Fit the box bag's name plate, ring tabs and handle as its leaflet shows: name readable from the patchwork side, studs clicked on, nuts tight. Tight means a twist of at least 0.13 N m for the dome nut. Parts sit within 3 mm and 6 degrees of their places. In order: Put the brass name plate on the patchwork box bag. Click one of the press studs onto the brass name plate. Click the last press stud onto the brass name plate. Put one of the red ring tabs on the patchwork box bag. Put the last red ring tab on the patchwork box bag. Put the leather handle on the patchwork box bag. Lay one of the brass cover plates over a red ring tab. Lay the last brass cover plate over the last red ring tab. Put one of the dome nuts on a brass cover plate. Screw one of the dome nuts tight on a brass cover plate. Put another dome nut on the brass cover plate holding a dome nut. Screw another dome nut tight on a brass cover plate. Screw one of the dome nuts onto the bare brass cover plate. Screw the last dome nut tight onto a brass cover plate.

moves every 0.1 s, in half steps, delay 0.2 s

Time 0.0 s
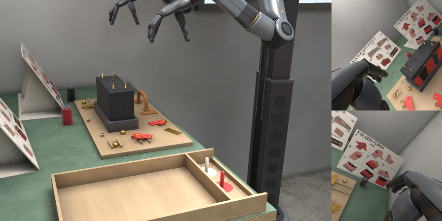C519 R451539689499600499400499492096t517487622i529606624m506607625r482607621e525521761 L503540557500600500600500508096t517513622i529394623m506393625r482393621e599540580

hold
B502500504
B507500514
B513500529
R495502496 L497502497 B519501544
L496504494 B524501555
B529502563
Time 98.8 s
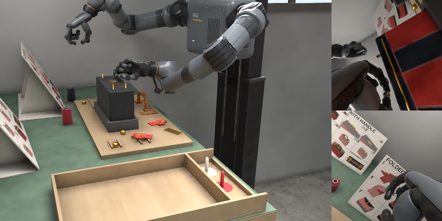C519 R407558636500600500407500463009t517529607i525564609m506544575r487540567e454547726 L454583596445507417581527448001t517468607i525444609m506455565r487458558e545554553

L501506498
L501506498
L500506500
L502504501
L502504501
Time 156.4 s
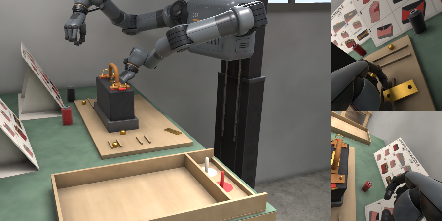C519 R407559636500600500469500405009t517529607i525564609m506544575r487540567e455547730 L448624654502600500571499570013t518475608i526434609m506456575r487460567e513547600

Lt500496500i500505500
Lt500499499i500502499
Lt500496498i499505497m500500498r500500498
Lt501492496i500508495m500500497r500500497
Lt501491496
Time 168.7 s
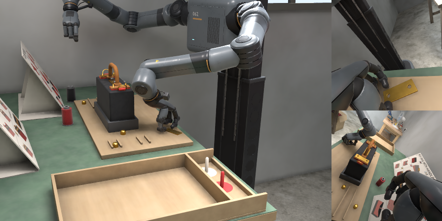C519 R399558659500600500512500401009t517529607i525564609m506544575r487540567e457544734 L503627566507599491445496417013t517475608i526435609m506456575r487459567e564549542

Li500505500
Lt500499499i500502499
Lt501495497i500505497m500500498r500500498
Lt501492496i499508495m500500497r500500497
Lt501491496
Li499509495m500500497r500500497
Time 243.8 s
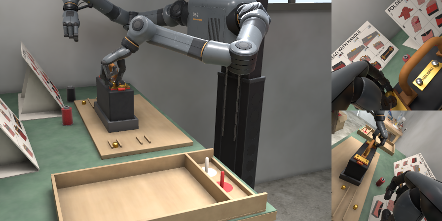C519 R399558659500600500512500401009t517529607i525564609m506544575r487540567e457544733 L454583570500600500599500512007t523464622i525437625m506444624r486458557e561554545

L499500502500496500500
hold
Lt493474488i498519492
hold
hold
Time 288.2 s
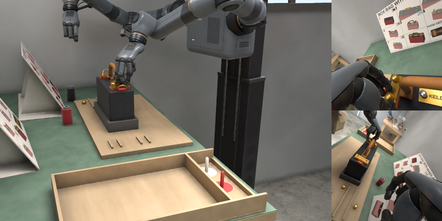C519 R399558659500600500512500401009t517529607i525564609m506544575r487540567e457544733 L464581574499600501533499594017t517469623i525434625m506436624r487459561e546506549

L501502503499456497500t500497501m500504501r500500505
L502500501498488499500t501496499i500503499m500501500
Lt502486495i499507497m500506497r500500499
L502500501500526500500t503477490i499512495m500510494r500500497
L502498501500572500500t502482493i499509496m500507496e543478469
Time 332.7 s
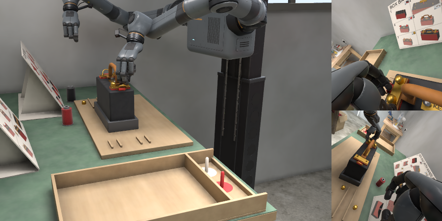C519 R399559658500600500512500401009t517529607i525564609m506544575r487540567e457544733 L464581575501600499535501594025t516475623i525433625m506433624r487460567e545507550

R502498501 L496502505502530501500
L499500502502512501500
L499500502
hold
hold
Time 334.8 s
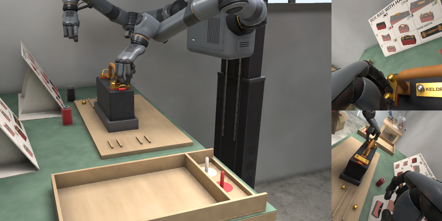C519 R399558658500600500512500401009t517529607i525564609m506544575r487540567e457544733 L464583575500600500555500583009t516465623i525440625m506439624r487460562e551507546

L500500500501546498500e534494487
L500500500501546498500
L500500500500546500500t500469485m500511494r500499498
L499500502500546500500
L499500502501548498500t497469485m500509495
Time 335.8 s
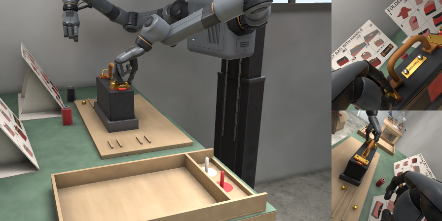C519 R399558658500600500512500401009t517529607i525564609m506544575r487540567e457544733 L465583574499600500599501517008t522465623i525438625m506442623r486457556e567506541

hold
hold
Rt499497504i500504506 Lt494470485i498520492
Rt499490511i501517514
Rt500475516i503532515
Rt501466511i503532508 Lt494469486
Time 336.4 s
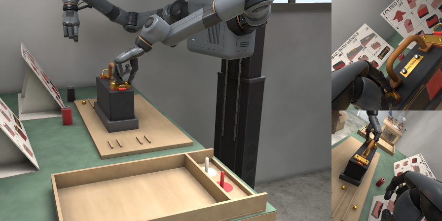C519 R399558658500600500512500401010t517528608i526565610m506544575r487540567e457544733 L465583574499600500599501513008t521465623i525438625m506442623r486457556e568505541

Rt500470504i502524501
Rt500483499
Rt500493499
Rt500497500i500501500 Lt508473488
Rt500497500 Lt515479491i499518494m500510496
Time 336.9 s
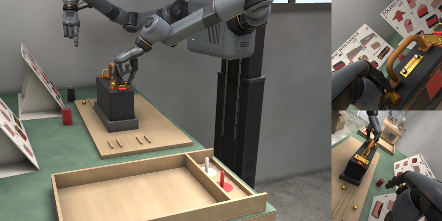C519 R399558658500600500512500401067t517491623i529604624m506544575r487540567e457544733 L465583574499600500599501513005t508463622i525439625m506443623r486457556e567505541

hold
L504498502500500500500
Li499513494m500513494
L505506502t510486494i499509496m500512495
Lt509491497i500506498m500510496r500501501
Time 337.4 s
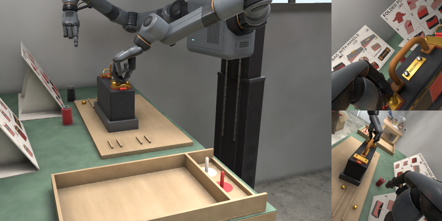C519 R398559658500600500512500401071t517487622i529605624m506544575r487540567e457544733 L463581574498600500599502511000t509451619i524448623m506441623r486457556e567505541

Lt506494498i500504499m500508497r500501502
Lt505498500i500501500m500505498r500501503
Lt503509502i501493500m500499499r500501505
Lt507520504i501490501m500494500r500500506
Lt506523505i501489501m500493501r500501506
Lt507526505i501490501m500492501r500501505
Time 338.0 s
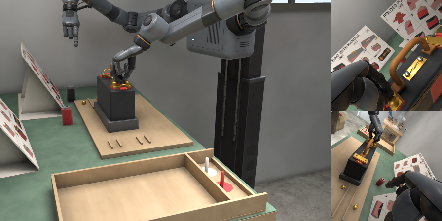C519 R398559658500600500512500401071t517487622i529605624m506544575r487540567e457544733 L463581574498600499599502511000t511451618i524446623m506440624r487458560e567505541

Lt506527506
Lt505529506m500492502
Rt500508502i500498501 L508508512t506530507m500492503
R510498483500496500500t500513502i499493501 L515492505502500495500t507533506m500492503
R520498456500490500500t500517502i499488501 L525472494t507535506i500499501m500492503
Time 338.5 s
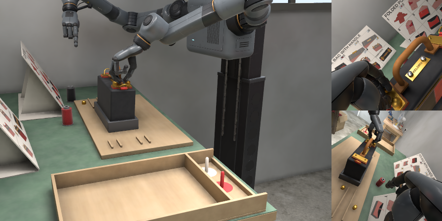C519 R398559658500600500512500401071t517487622i529605624m506544575r487540567e457544733 L463580572498600499599503512006t515459619i525435624m506437623r487460566e568505541

R522498442500470500500t500513500i499488500 L531454461501500498500t505517502m500498501
R520502441500450500500t500510500i499489500 L536446431501502498500t497491499m500503499
R522510427500458500500t500510500i499489500 L538450412501504498500t496482499m500504499
R525514417498480499500t500513500i499488500 L540454406499504497500t496484498e566480506
R519508443t500513500i499489500 L543456410499506497500t498491499e560484508
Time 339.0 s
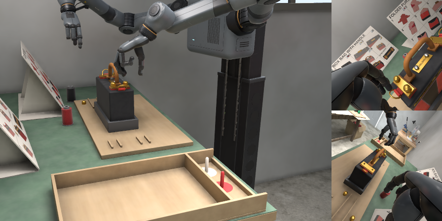C519 R403559645500600500537500407043t517507624i527588625m506544575r487540567e452545722 L470570563500600500600500510036t519485625i525434625m506432625r487460566e577500541

R508502482499500502500i499489500 L543458414499506497500e554492507
R502500501t500507500i499493500 L544464412499506497500e546500505
R500500504t500499500i499494500 L543472410e540504505
Rt500502500i500496500 L541486409501504498500e530508502
R499500497t500501499i500496499 L540496413e523508502
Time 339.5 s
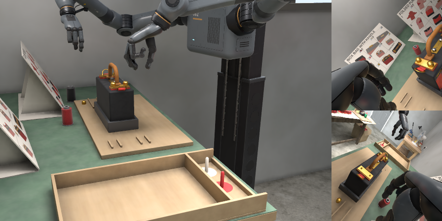C519 R406561635500600500542500409020t517522624i526573625m506544575r487540567e450546714 L482559538501600500600499505022t517473624i525434625m506433625r487460566e594497543

Rt500501500i500499500 L526500442
Rt500502500 L509500480498500499500
Rt500501500
hold
hold
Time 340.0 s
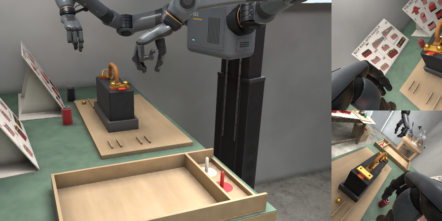C519 R406561635500600500542500409018t517523624i526570625m506544575r487540567e450546714 L489559523501600500600499503022t517473624i525434625m506433625r487459566e599499543

hold
hold
L499500497
L498500499
hold
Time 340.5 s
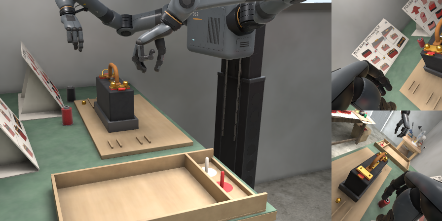C519 R406561635500600500542500409017t517523623i526570625m506544575r487540567e450546714 L489558523501600500600499503022t517473624i525434625m506433625r487460566e599499543

hold
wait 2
Le504516495
Le506528492
Le507534490
Le504532491
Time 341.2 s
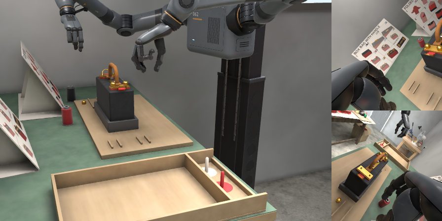C519 R406561635500600500542500409017t517523623i526570625m506544575r487540567e450546714 L489558523501600500600499503022t517473624i525434625m506433625r487460566e599500543

Le506536492
Le501534492
Le503534493
Le503540493
Le499540493
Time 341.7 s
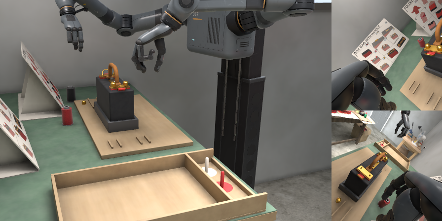C519 R406561635500600500542500409017t517523623i526570625m506544575r487540567e450546714 L489558523501600500600499503022t517473624i525434625m506433625r487460566e600509540

Le501544494
Le496544494
Le494550495
L502500501e492558494
Le487562499
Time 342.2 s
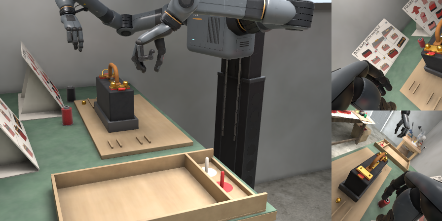C519 R406561635500600500542500409017t517523623i526570625m506544575r487540567e450546715 L489558523501600499600499503022t517473624i525434625m506433625r487460566e600521538

Le480570500
Le479572503
Le473572507
L501500498500498500500e466572511
L501502498e476548509
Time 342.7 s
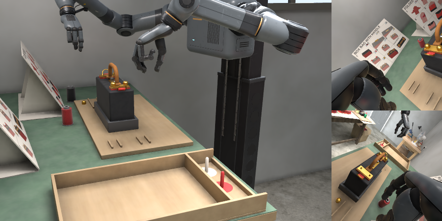C519 R406561635500600500542500409017t517523623i526570625m506544575r487540567e450546714 L489558523501600499600499503022t517473624i525434625m506434625r487459566e594543538

L500502500501500498500e488518503
hold
hold
hold
B499500500
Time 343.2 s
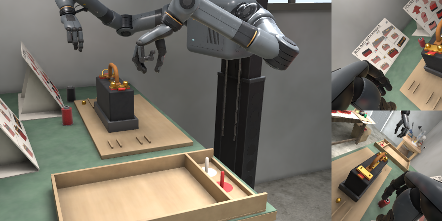C519 R406561635500600500542500409017t517523623i526570625m506544575r487540567e450547714 L489559523501600500600499503022t517473624i525434625m506434625r487459566e591549540

B490500500
B474500500
B460500500
B452500500
B451500500
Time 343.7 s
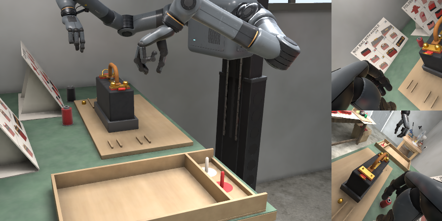C519 R410562638501600500542500409017t517523623i526570625m506544575r487540567e458547721 L493560526502600500600498503022t517473624i525434625m506434625r487459566e599549546

B456500500
B469500500
B486500500
hold
hold
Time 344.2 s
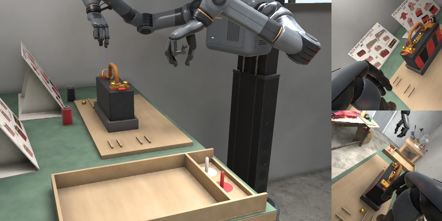C519 R431559654499600499542500409017t517523623i526570625m506544575r487540567e473547732 L514557541501600499600499503022t517473624i525434625m506434625r487459566e614549557

hold
hold
hold
hold
hold
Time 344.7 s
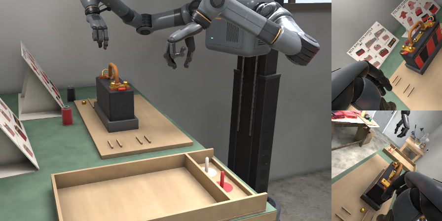C519 R430561653500600500542500409017t517523623i526570625m506544575r487540567e473547732 L512559540501600500600499503022t517473624i525434625m506434625r487459566e614549557

hold
hold
R512524483491494511500
R520556465479488521500
R523582460465482533500
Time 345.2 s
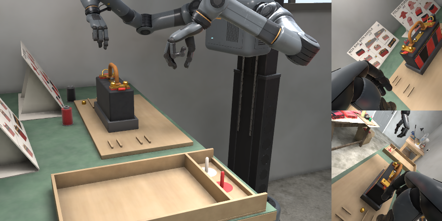C519 R429561652500600500542500409017t517523623i526570625m506544575r487540567e473547732 L512559540501600500600499503022t517473624i525434625m506434625r487459566e614549557

R522594462456480539500
R522602462464486530500
R519604463479492517500
R515596467491496509500
R510578478
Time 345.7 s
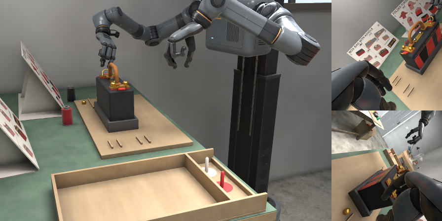C519 R435585640474591468557487419017t517523623i526570625m506544575r487540567e485567740 L512558541501600500600499503022t517473624i525434625m506434625r487459566e614549557

R505544489
hold
hold
hold
R495476511
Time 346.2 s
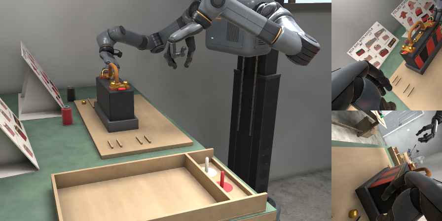C519 R436599636472590466558487419017t517523623i526570625m506544575r487540567e487571739 L512559540501600500600499503022t517473624i525434625m506434625r487459566e614549557

R490462522
R488494526
R492540523
R498568499499500497500
R507578475
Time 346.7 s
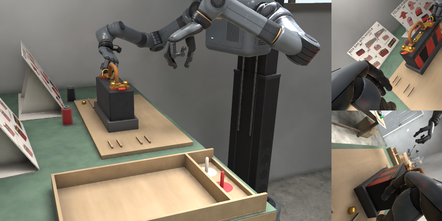C519 R435596640472590466558487419017t517523623i526570625m506544575r487540567e487570741 L512559540501600500600499503022t517473624i525434625m506434625r487459566e614549557

R508574473
R507560484
R505532494
R503508499499500502500
hold
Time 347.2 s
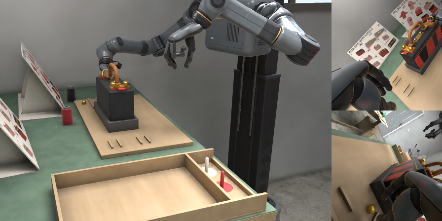C519 R436615636474590466558486420017t517523623i526570625m506544575r487540567e490576737 L512559540501600500600499503022t517473624i525434625m506434625r487459566e614549557

hold
R500506500502500501500
R500512500501500503500
R500516500
R502518501
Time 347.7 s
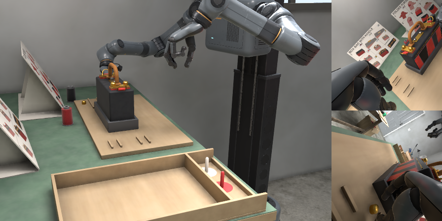C519 R436616636473590466558487420017t517523623i526570625m506544575r487540567e491576737 L512559540501600500600499503022t517473624i525434625m506434625r487459566e614549557

R500514500
R500510500
R499508497
R497510497t500502500i500496500
Rt500505500i500494500
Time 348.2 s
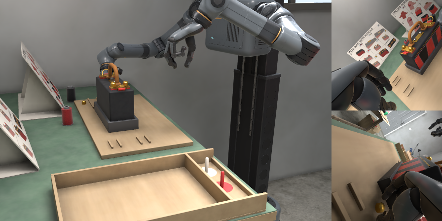C519 R436620636472590466558487420017t517523623i526570625m506544575r487540567e491577736 L512559540501600500600499503022t517473624i525434625m506434625r487459566e614549557

R500504500i500494500
Rt500505500i499494500
Rt500505500i499494500
Ri499493500
Rt501506500i500493500
